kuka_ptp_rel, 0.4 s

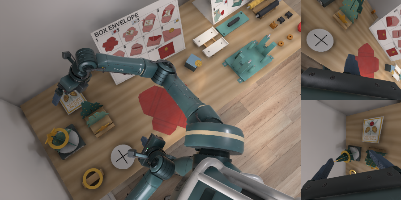R joints 60 49 -29 87 -105 88 54, 586 -316 1078, 49 36 -79, -37 -74 -56, 110. L joints 69 -11 -83 114 -139 94 100, 274 -200 985, 38 -46 -81, -33 -88 34, 0. Torso joints 396. Base. Camera 233 -97 1871, 5 -29 -96, -99 -15 0

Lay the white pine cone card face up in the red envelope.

R: PTP_REL {A1 12.62, A2 -2.83, A3 -18.77, A4 -10.63, A5 -1.38, A6 0.29, A7 3.19}
L: PTP_REL {A1 0.17, A2 -0.11, A3 0.29, A4 0.01, A5 0.24, A6 0.22, A7 -0.04}
L: GRIP(0.3)
SET_torso({t1 -2.1})
